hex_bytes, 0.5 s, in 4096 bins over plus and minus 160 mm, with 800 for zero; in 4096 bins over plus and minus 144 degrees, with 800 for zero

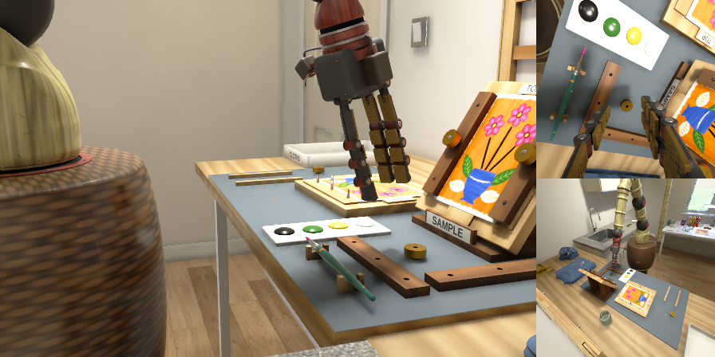R 150 145 680, 28 96 6, 70 -24 68, 50. Base. Camera 270, 0 21 98, 100 1 0

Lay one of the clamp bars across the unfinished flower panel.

7B577387382B8148519FE800800800
